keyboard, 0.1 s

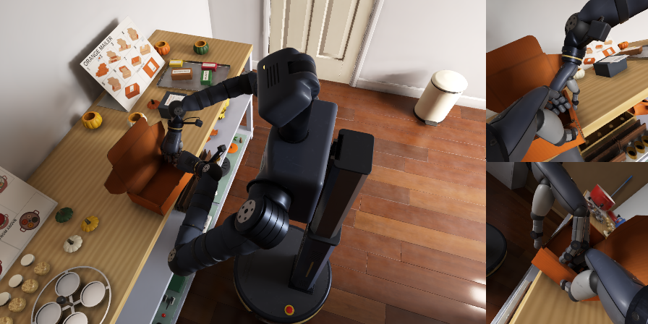R -315 1061 791, 0 100 0, -34 0 -94, 3, tips 15 39 122, 21 58 125, 4 57 124, -12 56 121, -27 55 109. L -259 1026 753, -21 87 45, 82 41 -40, 41, tips 15 -19 125, 21 -75 126, 4 -75 125, -12 -75 121, -28 -77 109. Base. Camera 1951, -3 81 59, 100 3 0

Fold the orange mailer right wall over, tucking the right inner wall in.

R> x3 L> f3 x1
